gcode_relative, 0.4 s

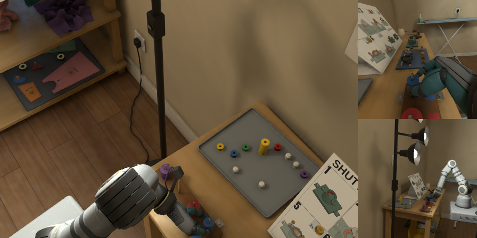R 393 -110 60, 67 -33 -66, -44 -90 0, 12, tips 14 22 104, 13 55 105, 6 38 53. Base. Camera 33 -413 1214, 37 43 -83, 76 -66 0

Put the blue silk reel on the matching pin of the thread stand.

G91 G1 X0.2 Y-0.2 Z1.8 A0.0 B0.0 C0.0 S16.5
M100 (thumb) 0.3 -13.1 2.9
M100 (index) -1.3 12.4 2.8
